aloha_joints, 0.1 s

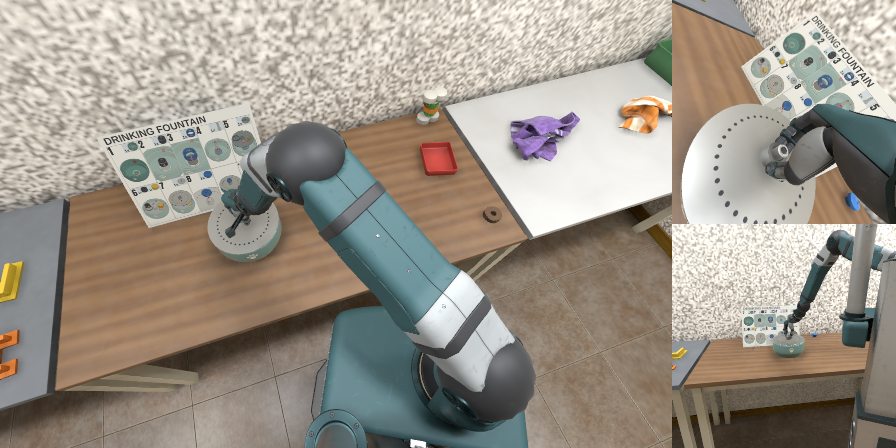R joints -55 58 93 -9 1, 410 520 119, 0 1 -100, 59 81 1, 25, tips 15 24 124, 22 67 126, 4 63 125. Torso joints 811. Base. Camera 4 183 923, 46 7 -88, 15 -99 0
[-0.953, 1.019, 1.626, -0.159, 0.010, 0.26, 0.015, 0.024, 0.124, 0.022, 0.067, 0.126, 0.004, 0.063, 0.125, 0.811, 0.000, 0.000, 0.000]

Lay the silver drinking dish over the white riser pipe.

[-0.952, 1.033, 1.621, -0.169, 0.009, 0.11, 0.018, 0.042, 0.119, 0.021, 0.054, 0.123, 0.004, 0.059, 0.124, 0.811, 0.000, 0.000, -0.001]
